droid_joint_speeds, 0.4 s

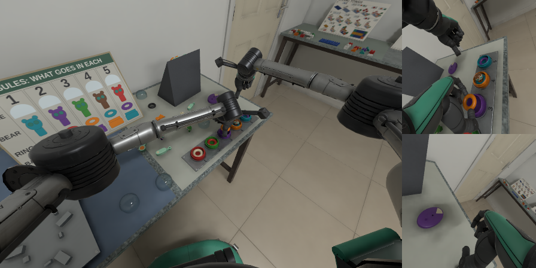R joints 86 44 -87 68 -129 63 -116, 681 -340 78, 0 0 -100, 86 -50 0, 29, tips 16 16 107, 16 77 108, 6 44 74, -10 40 66, -22 39 60. L joints 77 -12 -87 63 37 -67 62, 515 -225 39, 0 0 -100, -94 35 0, 19, tips 17 -23 106, 17 -70 108, 6 -44 65, -10 -42 58, -22 -41 53. Torso joints 240. Base. Head -14 42. Camera 136 -20 489, 63 -18 -76, -24 -97 3

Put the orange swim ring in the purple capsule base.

[0.00, 0.00, 0.00, 0.00, 0.00, 0.00, 0.00, 0.70, 0.000, 0.000, 0.000, 0.000, 0.000, 0.000, 0.000, 0.000, 0.000, 0.000, 0.000, 0.000, 0.000, 0.000, 0.000, -0.05, -0.02, -0.03, -0.06, -0.04, 0.06, 0.00, 0.95, 0.000, 0.000, 0.000, 0.000, 0.000, 0.000, 0.000, 0.000, 0.000, 0.000, 0.000, 0.000, 0.000, 0.000, 0.000, 0.000, 0.000, 0.000, 0.000, 0.00, 0.00]
